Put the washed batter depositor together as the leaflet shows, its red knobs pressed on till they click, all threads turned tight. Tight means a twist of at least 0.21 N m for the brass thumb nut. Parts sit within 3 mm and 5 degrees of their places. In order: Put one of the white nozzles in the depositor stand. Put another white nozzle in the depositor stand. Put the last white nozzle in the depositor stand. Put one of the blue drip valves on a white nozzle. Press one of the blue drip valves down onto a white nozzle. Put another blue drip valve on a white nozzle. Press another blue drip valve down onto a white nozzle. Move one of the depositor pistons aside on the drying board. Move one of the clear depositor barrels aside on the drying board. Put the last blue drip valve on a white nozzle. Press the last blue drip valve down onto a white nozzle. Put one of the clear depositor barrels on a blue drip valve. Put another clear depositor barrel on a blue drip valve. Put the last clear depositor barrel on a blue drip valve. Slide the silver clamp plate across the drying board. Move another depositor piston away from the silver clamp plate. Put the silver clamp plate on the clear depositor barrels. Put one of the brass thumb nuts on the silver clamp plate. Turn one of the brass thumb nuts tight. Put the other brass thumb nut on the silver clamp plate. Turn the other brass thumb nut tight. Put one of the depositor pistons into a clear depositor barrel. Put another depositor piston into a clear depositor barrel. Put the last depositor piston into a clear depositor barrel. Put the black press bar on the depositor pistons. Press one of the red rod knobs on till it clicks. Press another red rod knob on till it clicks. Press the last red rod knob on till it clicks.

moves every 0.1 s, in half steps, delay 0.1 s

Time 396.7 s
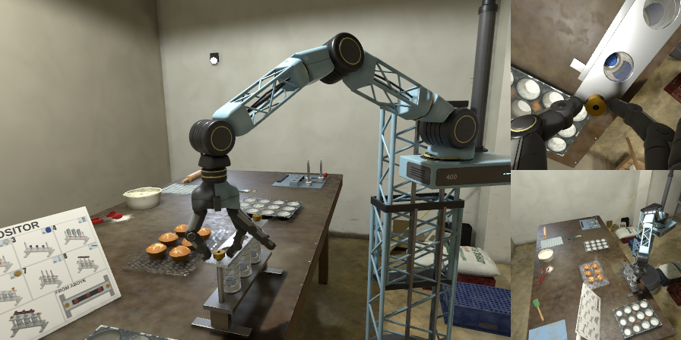C511 R481585440501600500598499521036t500469676i530623659m500528678r470625657e564468504

Rt500504500m500495500
R500498498m500495500
Rt500504500m500495500
Rt500504500m500499500
R502500500500504500500t500504501
R502500500500512500500t500502499m500494498
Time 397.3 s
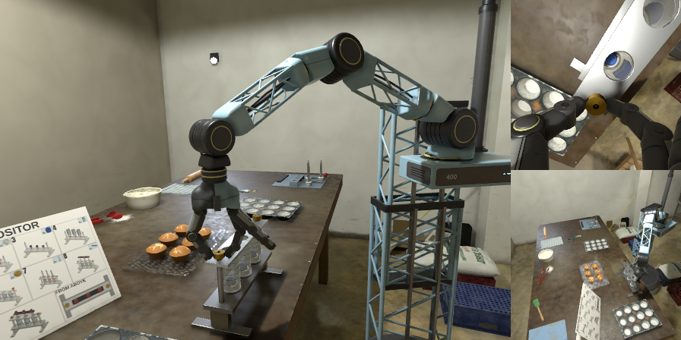C511 R481585440501600500598499521027t500474676i530622660m500524678r470625657e564468504

R502500500500524500500t500509497i500499500m500481494r500497503
R500500500500552500500t500517493i500496503m500471488r500493506
R500500500500578500500t500520492i500493505m500469486r500491508
R500500500500590500500t500521492i500494504m500469486r500492506
R500498500500592500500i500496502r500492506
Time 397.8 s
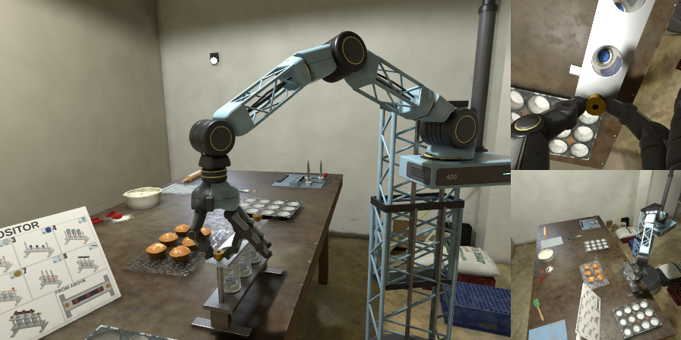C511 R481585440501600500597499476023t500475675i530611668m500521678r470618663e566466499

R500498500500594500500r500494504
R500498500500594500500i500502499r500498501
R502498500500592500500
R502498500500592500500
R502498500500592500500
